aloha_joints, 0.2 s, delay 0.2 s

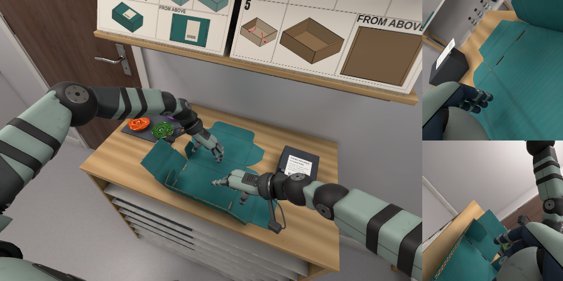R joints 106 52 49 112 5 -23 -107, 434 -81 111, 3 37 -93, 8 92 37, 60, tips 13 -11 103, 13 88 104, 5 37 63, -8 34 56. L joints 96 12 48 59 17 -42 -106, 579 41 41, 0 1 -100, 0 100 1, 81, tips 13 11 103, 18 -89 104, 3 -89 105, -11 -90 102. Torso joints 783. Base. Camera 153 -125 645, 62 22 -75, 36 -93 2
[1.684, 0.215, 0.836, 1.025, 0.302, -0.740, -1.845, 1.00, 0.013, 0.011, 0.103, 0.018, -0.089, 0.104, 0.003, -0.089, 0.105, -0.011, -0.090, 0.102, 1.847, 0.903, 0.860, 1.959, 0.091, -0.402, -1.862, 0.75, 0.013, -0.011, 0.103, 0.013, 0.088, 0.104, 0.005, 0.037, 0.063, -0.008, 0.034, 0.056, 0.783, 0.000, 0.000, 0.000]

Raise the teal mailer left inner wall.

[1.641, 0.258, 0.798, 1.010, 0.253, -0.745, -1.884, 1.00, 0.013, 0.010, 0.103, 0.018, -0.089, 0.104, 0.003, -0.090, 0.105, -0.011, -0.090, 0.102, 1.846, 0.903, 0.860, 1.958, 0.090, -0.403, -1.862, 0.75, 0.013, -0.011, 0.103, 0.013, 0.089, 0.104, 0.005, 0.037, 0.063, -0.008, 0.034, 0.056, 0.783, 0.000, 0.000, 0.000]
